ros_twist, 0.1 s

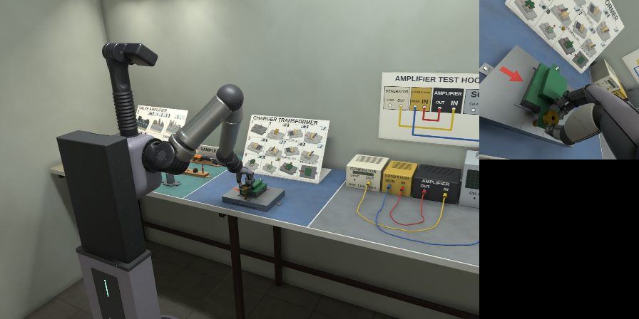R 412 -232 84, 0 1 -100, 93 -37 -1, 15, tips 8 25 104, 21 53 105, 4 52 104, -9 34 51. Base. Camera -867 -1021 766, 79 50 -35, 51 -86 -6

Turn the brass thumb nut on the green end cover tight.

twist: {linear: {x: 0.004, y: 0.000, z: 0.001}, angular: {x: 0.02, y: 0.01, z: -2.00}}
gripper: {position: 0.000}
thumb: {thumb_x: 0.005, thumb_y: -0.030, thumb_z: 0.020}
index: {index_x: 0.004, index_y: 0.016, index_z: 0.010}
middle: {middle_x: 0.000, middle_y: 0.017, middle_z: 0.009}
ring: {ring_x: 0.000, ring_y: 0.010, ring_z: -0.005}
cmd_vel: {linear: {x: 0.000, y: 0.000}, angular: {z: 0.00}}
